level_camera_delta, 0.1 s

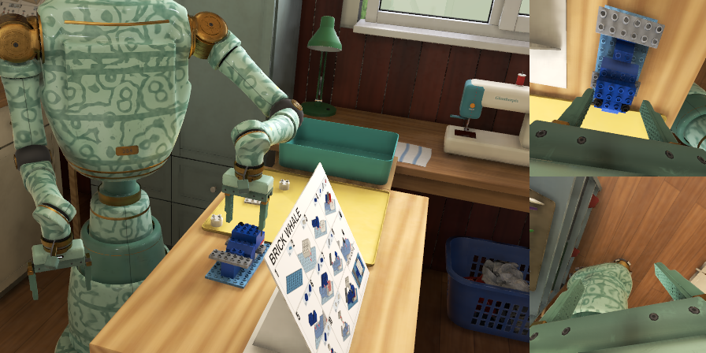R -428 866 1126, 0 100 0, -92 0 -39, 110. L 2 684 1191, 0 100 0, -94 0 34, 73. Base. Camera 1579, 3 43 90, 100 -7 0

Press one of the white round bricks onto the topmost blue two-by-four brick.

R500500500 L481483534500497500500 B500500500
